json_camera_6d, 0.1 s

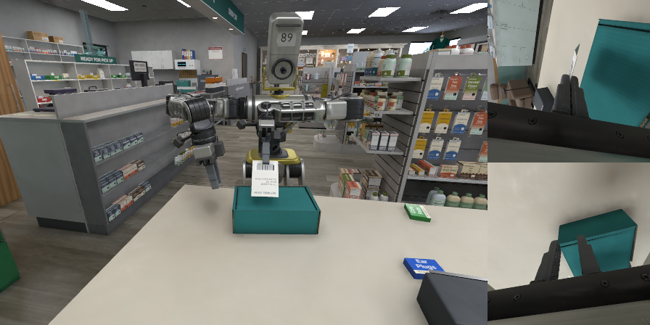R -80 57 699, 21 93 29, 8 -32 95, 26. L 66 -3 725, -6 82 -57, 4 57 82, 0. Base. Camera 446, 0 -94 -35
{"right": {"position": [-0.080, 0.057, 0.699], "rotation": [-0.975, 0.173, 0.139, 0.079, -0.316, 0.946], "gripper": 0.026}, "left": {"position": [0.066, -0.003, 0.725], "rotation": [-0.998, -0.027, 0.062, 0.036, 0.570, 0.821], "gripper": 0.000}, "base": [0.000, 0.000, 0.000]}

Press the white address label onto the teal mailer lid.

{"right": {"position": [-0.080, 0.057, 0.699], "rotation": [-0.975, 0.173, 0.140, 0.080, -0.314, 0.946], "gripper": 0.026}, "left": {"position": [0.067, -0.003, 0.726], "rotation": [-0.998, -0.027, 0.062, 0.035, 0.573, 0.819], "gripper": 0.000}, "base": [-0.032, -0.001, 0.049]}
